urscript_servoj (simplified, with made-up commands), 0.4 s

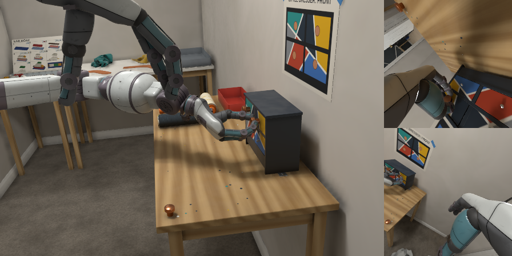R joints 148 57 -72 111 84 -97 52, 686 -249 415, 0 0 -100, 100 0 0, 119, tips 21 -14 152, 30 130 154, 6 130 155. L joints 113 52 -80 93 57 -17 -88, 996 218 153, 100 1 1, -1 88 47, 15, tips 23 -40 153, 34 -75 154, 9 -77 154. Torso joints 275. Base. Camera 749 -716 536, 7 92 -38, 99 -10 -7
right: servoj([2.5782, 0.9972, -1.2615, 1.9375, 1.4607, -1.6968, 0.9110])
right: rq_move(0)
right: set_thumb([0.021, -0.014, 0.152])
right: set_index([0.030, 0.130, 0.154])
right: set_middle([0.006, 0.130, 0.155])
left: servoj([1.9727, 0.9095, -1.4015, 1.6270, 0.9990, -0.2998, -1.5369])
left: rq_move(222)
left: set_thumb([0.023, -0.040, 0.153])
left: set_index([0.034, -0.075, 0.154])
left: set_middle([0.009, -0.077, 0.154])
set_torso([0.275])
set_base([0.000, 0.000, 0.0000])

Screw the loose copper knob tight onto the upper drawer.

right: servoj([2.5782, 0.9962, -1.2615, 1.9373, 1.4604, -1.6965, 0.9117])
left: servoj([2.0916, 0.8718, -1.5035, 1.6443, 0.9272, -0.5573, -1.6712])
left: rq_move(255)
left: set_thumb([0.023, -0.066, 0.143])
left: set_index([0.032, -0.064, 0.150])
left: set_middle([0.008, -0.064, 0.149])
set_base([0.000, 0.000, 0.0004])
